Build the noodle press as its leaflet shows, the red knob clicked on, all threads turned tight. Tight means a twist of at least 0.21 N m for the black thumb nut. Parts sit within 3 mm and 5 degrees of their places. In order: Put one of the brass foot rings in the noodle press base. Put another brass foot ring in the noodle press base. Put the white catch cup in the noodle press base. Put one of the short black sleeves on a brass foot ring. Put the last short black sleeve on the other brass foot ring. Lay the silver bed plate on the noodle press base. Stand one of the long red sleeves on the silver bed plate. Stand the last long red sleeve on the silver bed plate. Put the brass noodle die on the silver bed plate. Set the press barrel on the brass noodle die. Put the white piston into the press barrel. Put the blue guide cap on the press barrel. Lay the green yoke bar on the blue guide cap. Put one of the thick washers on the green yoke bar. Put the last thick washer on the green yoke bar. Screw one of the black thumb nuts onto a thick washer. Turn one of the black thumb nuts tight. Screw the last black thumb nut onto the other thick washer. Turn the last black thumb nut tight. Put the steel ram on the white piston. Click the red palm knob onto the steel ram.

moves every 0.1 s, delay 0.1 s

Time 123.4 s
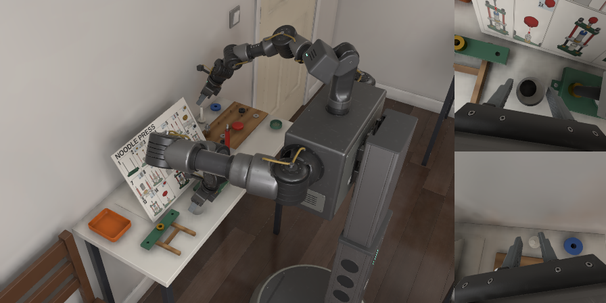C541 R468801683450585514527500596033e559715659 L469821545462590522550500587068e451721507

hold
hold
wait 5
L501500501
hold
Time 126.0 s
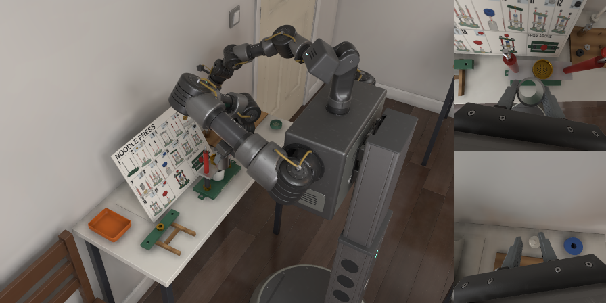C541 R468801683450585514527500596033e558715659 L493787574469590531571500571047e471688530

L496502525501502500500e501506504
L496502514501501500500e500505502
L498502507501501500500e500503501
hold
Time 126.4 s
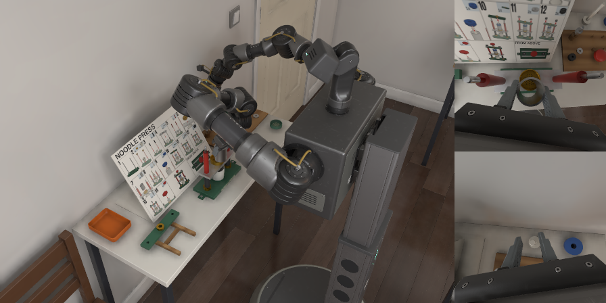C541 R468801683450585514527500596033e558715659 L491788583470590532573500568047e472690532

hold
hold
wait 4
L497499503502500502500
L494500505504500504500
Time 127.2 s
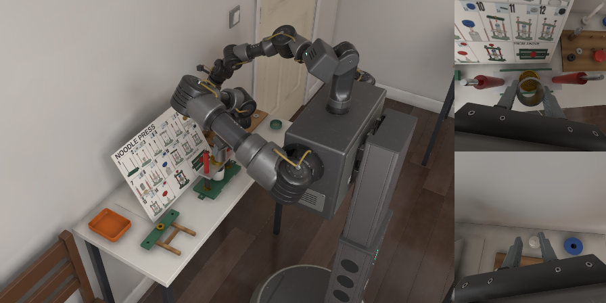C541 R468801683450585514527500596033e558715659 L491788583470590532573500568047e472690532

L493500506505500504500
L494500505504500504500
L495500504503500503500
L497500503502500502500
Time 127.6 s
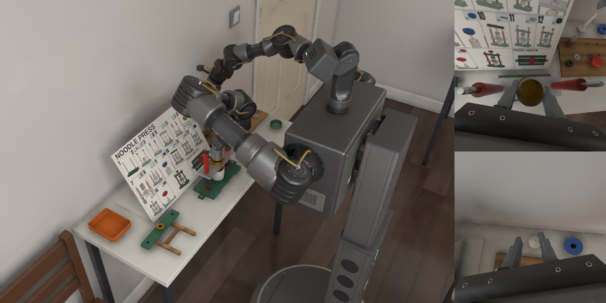C541 R468801683450585514527500596033e558715659 L488789586465586537573500568047e472691533

L499501501
L500504500
L501506499
L502506499499500499500
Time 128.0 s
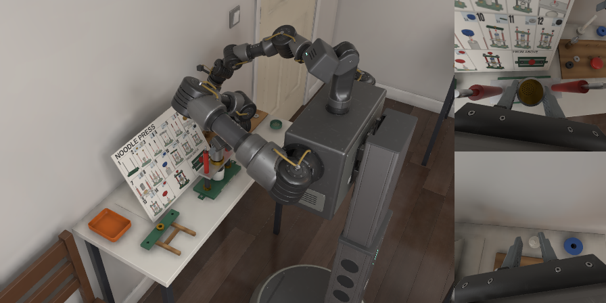C541 R468801683450585514527500596033e558715659 L488790586465585538573500568047e473693533

L501507500496500496500
L499508502494500494500
L498505502495500495500
hold
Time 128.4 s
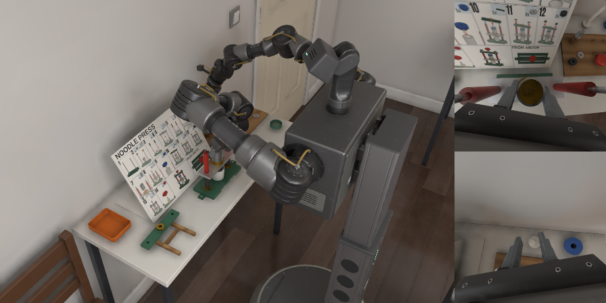C541 R468801683450585514527500596033e558715659 L488793587469589533573500568047e471695533

hold
hold
hold
R501508500 L500500500500500500513
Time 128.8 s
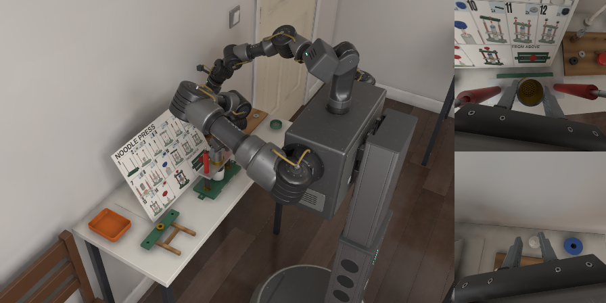C541 R468801683450585514527500596033e558715659 L488793587470590532573500568047e471696532

R501516500
R501522500
R500522500 L501499499
R501519500 L503491496
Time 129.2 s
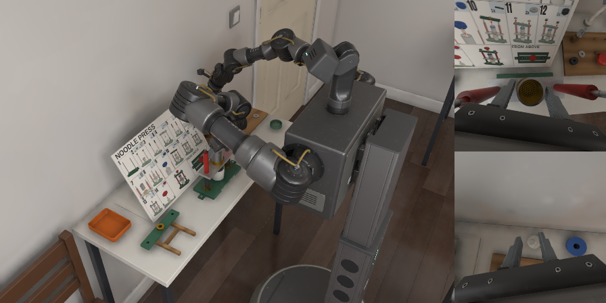C541 R469808683450585514527500596033e557720658 L488793587470590532573500568060e471695532

R501514500500500500467 L505483493
R501507500 L507478492
L507480492
R500500500 L504487495
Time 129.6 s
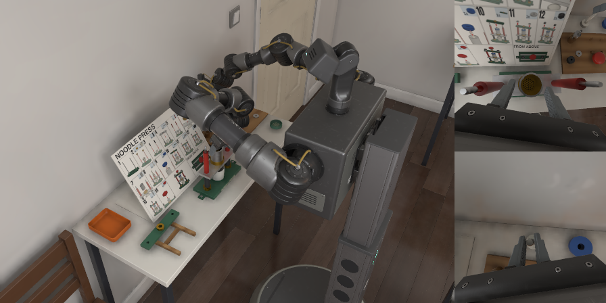C541 R469812683450585514527500596013e557722658 L490787585470590533573499568060e471691531

hold
hold
hold
hold
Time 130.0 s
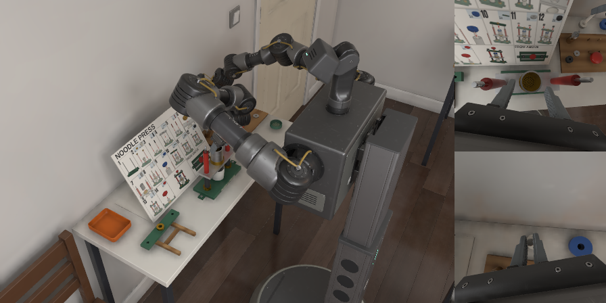C541 R469812683450585514527500596012e557722658 L490785584470590532573500568060e472688530

hold
R500492499 L501488499
R500484498 L501476496
R501476492 L499463489e502467483
R504475483 L497458480501500501488
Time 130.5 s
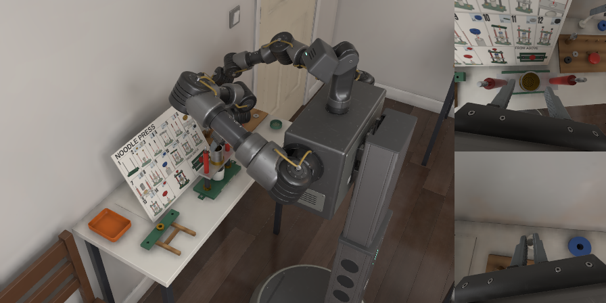C541 R469809683450585514527500596012e557720658 L491781583470590532573500568060e472685529

R505469471 L491463471501501501500
R506465462e509468504 L484475464
R505464457 L474491460
R505465454 L467503457500500501500
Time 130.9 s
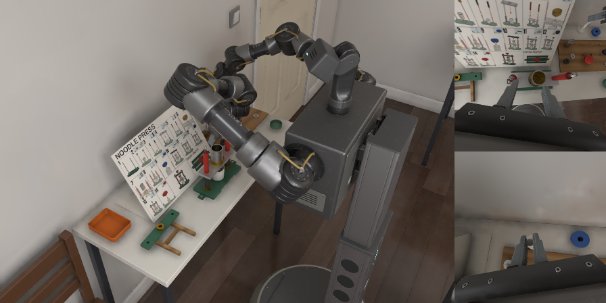C541 R471798673449585514527500596012e561711661 L488767573470589534574500567048e469673517

R505467453 L464515458500501501500
R506467452 L463521460
R507470451 L463526463501501500500e470529449
R508472450 L463528465501501501500
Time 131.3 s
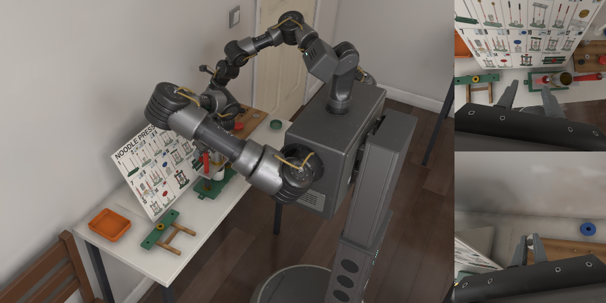C541 R473784655450585514527500596012e563700660 L474771557469589534574500567048e457678498

R509475448 L463531466
R510477448e487476484 L464532467500502501500
R511480447e485475481 L464534468
R512482446e482477478 L465534468501502500500
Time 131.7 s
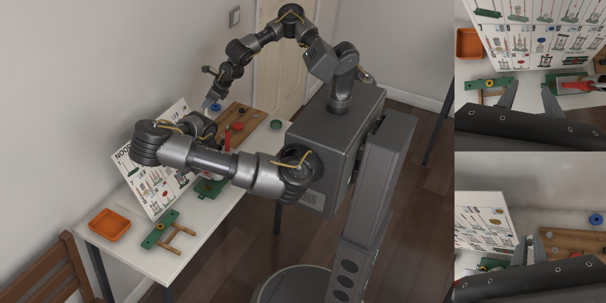C541 R477773633449585514527500596012e558688654 L458784542469588536576500565048e446697471

R514485445e480478475 L467535468501503500500
R515487445 L468536469
R516490445 L469537470501503501500
R517493446 L472535471501503501500
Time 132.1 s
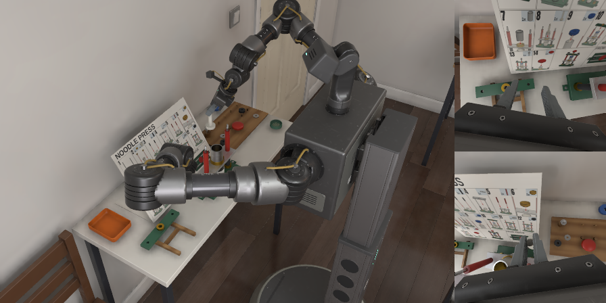C541 R482768614449585514527500596012e552681646 L446797531470588537578500563048e446708454

R519497448 L478530476
R518499451 L486522484500502500500e505514481
R515502462 L494511492e503504493
R512503472 L498504498
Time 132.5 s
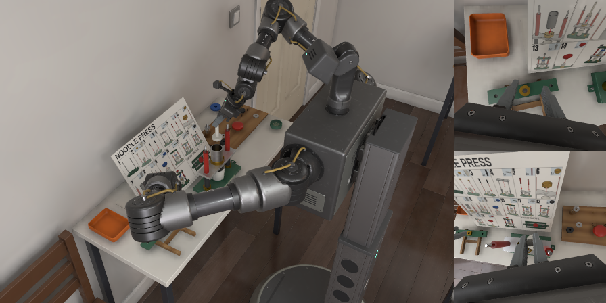C541 R489766591450585514527500596012e541674629 L436810521471588538580500560048e449718440

R508504485
R505503491
hold
hold
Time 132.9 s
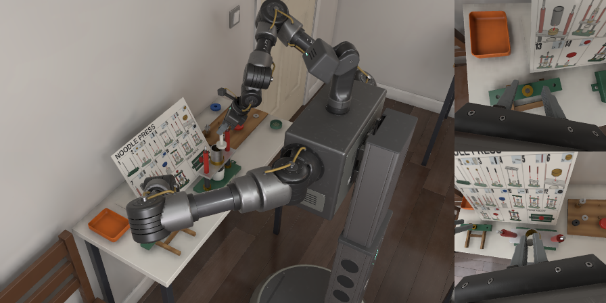C541 R492767585450585514527500596012e538674625 L436810521471588538580500560048e449718440

R500500500
hold
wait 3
R497501501501500503500
R494501502501500505500e497501494
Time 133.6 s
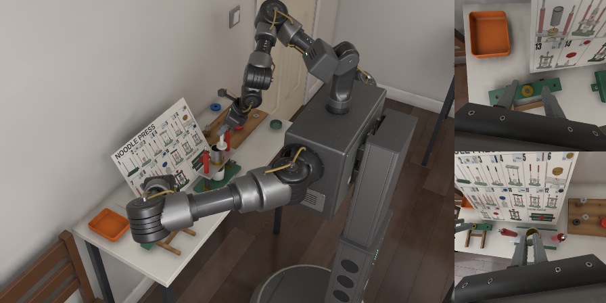C541 R492767585450585514527500596012e538674624 L436810521471588538580500560048e449718440

R493501502502500506500
R494500502501500506500
R496500501501500505500
R497501501501500503500
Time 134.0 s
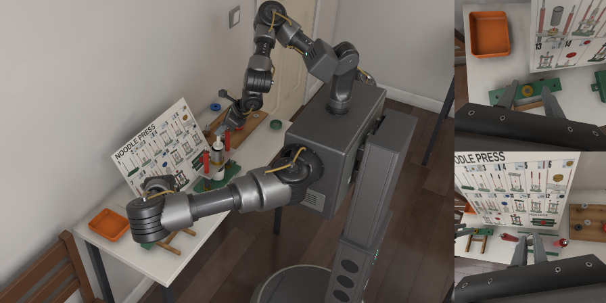C541 R489768586443581516527500596012e536674623 L436810521471588538580500560048e449718440

R499503501
R500505501
R501506500
R501506499499500499500
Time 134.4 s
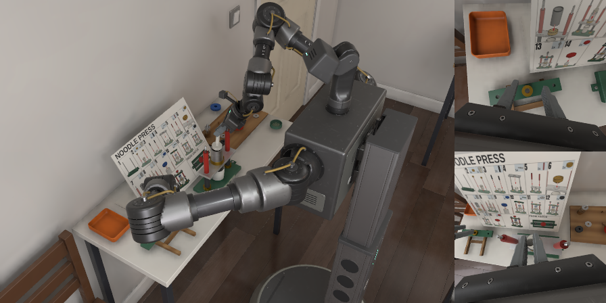C541 R489769586442580516527500596012e535676622 L436810521471588538580500560048e449718440

R498507500498500494500
R494506502497500490500
R494503502498500492500
hold
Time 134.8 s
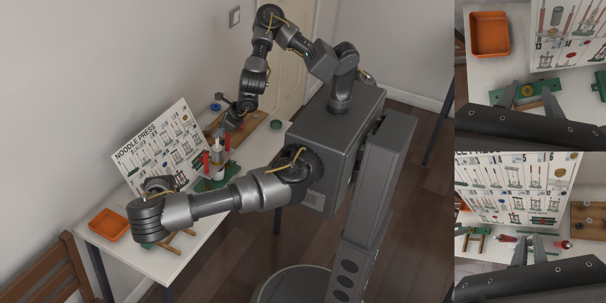C541 R487771586449585514527500596012e535678624 L436810521471588538580500560048e449718440

R500500500
R501500500500500500500
hold
hold
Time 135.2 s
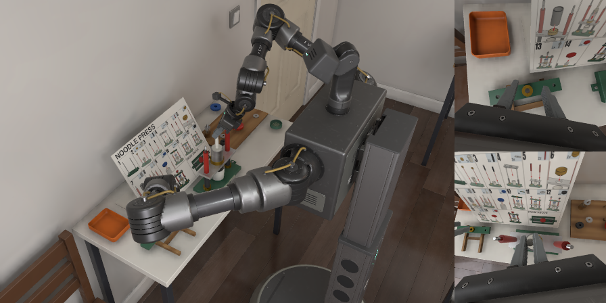C541 R487772586450585514527500596012e536678625 L436810521471588538580500560048e449718440

hold
hold
R500509499
R501519499
R501526500
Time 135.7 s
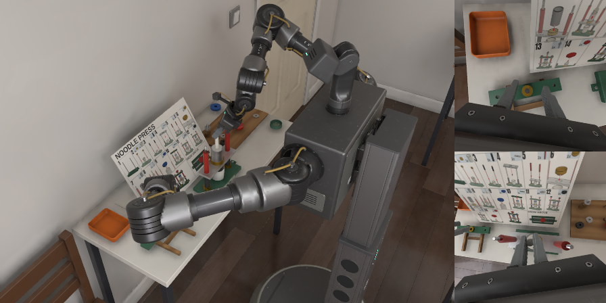C541 R487773586450586514527500596012e535679625 L436810521471588538580500560048e449718440

R500526500 L500500500
R500522500
R501516500500500500513
R501509500
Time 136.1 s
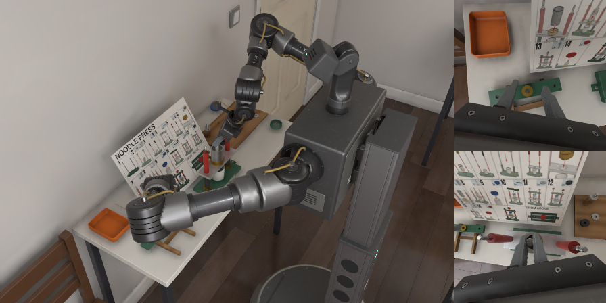C541 R487783586450586514527500596012e532688625 L436810521471588538580500560048e449718440

hold
hold
hold
hold
R505490499e503488498
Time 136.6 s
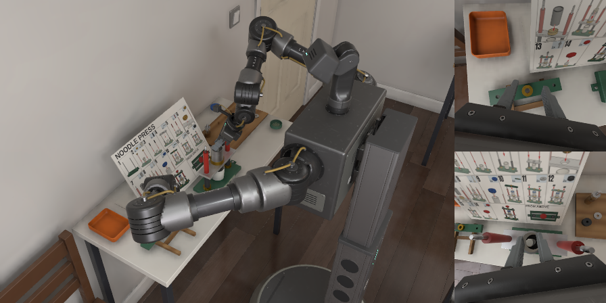C541 R487785586450586514527500596025e531690625 L436810521471588538580500560048e449718440

R510481498e506479497
R511478499e508477498
R507481504500500501500
R498484518
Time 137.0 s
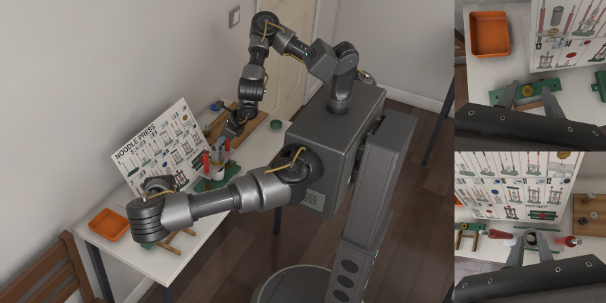C541 R491779586450586514527500596025e534682625 L436810521471588538580500560048e449718440

R489487534501501502540
R485494548501501503540
R485500554501501504540
R486507558501502505537
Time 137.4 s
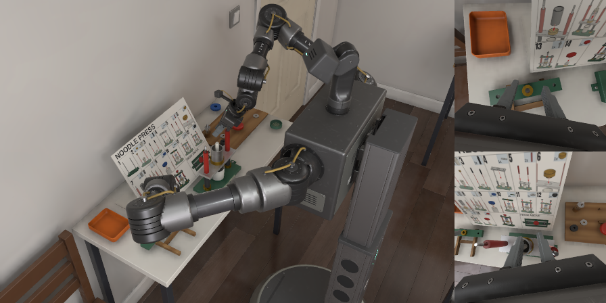C541 R487774597448584515528500596035e540682635 L436810521471588538580500560048e449718440

R488511558501502505500e532522540
R491517557502502505500
R494519556502501505500
R496522556502502505500
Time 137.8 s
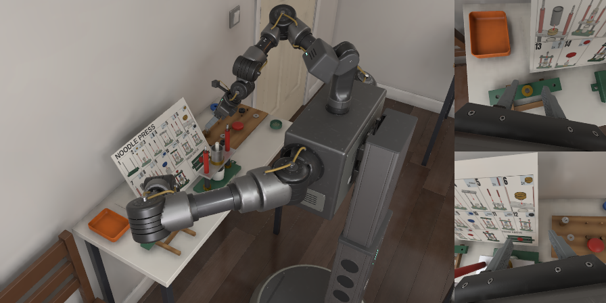C541 R482779622443580518530500595072e556694654 L436810521471588538580500560048e449718440

R498523556501502504500
R500525555501502504500e533528524
R501525554501501504500e531525520
R501525553501501504500
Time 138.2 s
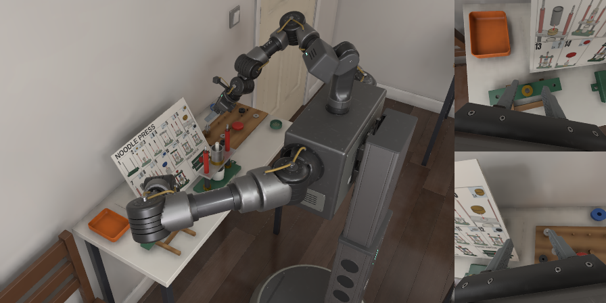C541 R481788641440577520532500595072e566703662 L436810521471588538580500560048e449718440

R502525553501501504500
R503525553501501504500
R504525554501501503500
R504524554501501503500
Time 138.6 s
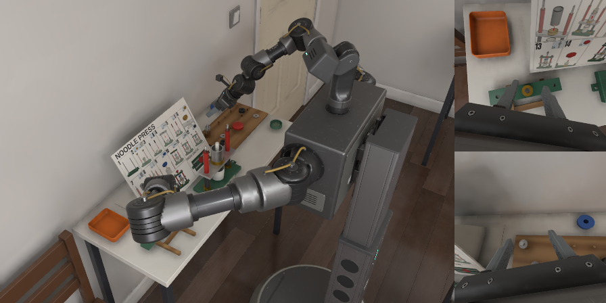C541 R482798663437574522534500594072e576713668 L436810521471588538580500560048e449718440

R503523553501501503500e514526504
R504522554501501503500
R504521555
R503519554501501502500
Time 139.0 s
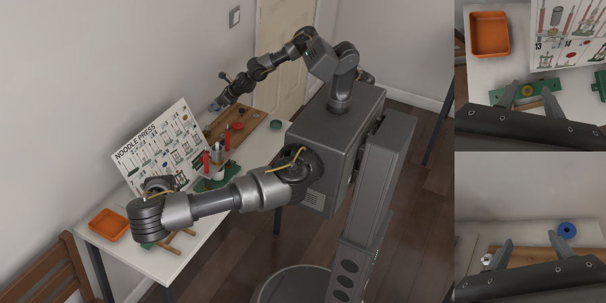C541 R484808687434571525535500594072e582724670 L436810521471588538580500560048e449718440

R502517552501501502500
R501513541
R500508529
R499504514
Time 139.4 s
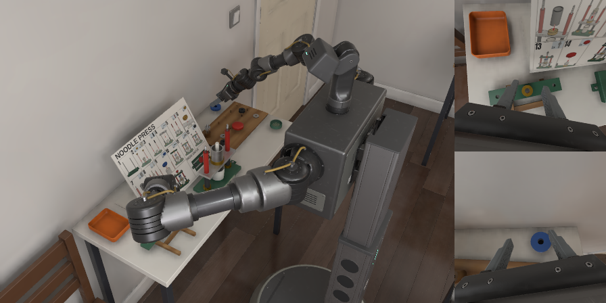C541 R485814705434570526536500593072e580730668 L436810521471588538580500560048e449718440

hold
R500500500
hold
hold
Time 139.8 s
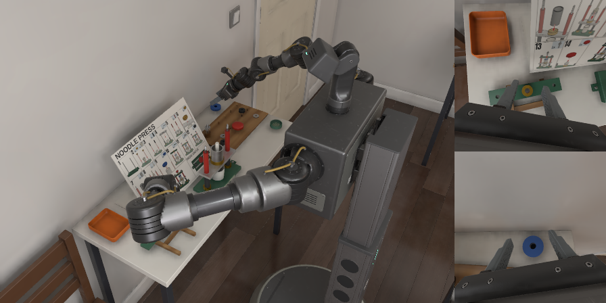C541 R485815708433570526536500593072e579731668 L436810521471588538580500560048e449718440

R500508499
R499517499
R499523498
R499522500
